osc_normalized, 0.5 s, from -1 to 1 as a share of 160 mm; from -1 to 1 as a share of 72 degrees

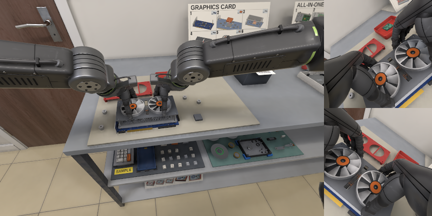R 476 -51 63, -13 21 -97, 98 15 -10, 80, tips 12 -9 104, 17 86 105, 3 81 105, -11 80 102, -24 88 86. L 475 39 64, -12 -21 -97, -99 13 10, 79, tips 13 7 104, 17 -88 105, 3 -82 105, -11 -81 103, -24 -80 90. Base. Camera 135 -11 387, 70 -10 -71, -14 -99 0

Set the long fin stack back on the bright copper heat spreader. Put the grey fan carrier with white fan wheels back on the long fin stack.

[0.007, -0.009, -0.008, 0.000, 0.000, 0.000, -0.61, 0.000, 0.000, 0.000, 0.000, 0.000, 0.000, 0.000, 0.000, 0.000, 0.000, 0.000, 0.000, 0.000, 0.000, 0.000, 0.008, -0.003, -0.012, 0.000, 0.000, 0.000, -0.59, 0.000, 0.000, 0.000, 0.000, 0.000, 0.000, 0.000, 0.000, 0.000, -0.001, -0.007, -0.003, 0.008, 0.007, 0.003, 0.000, 0.000, 0.000]
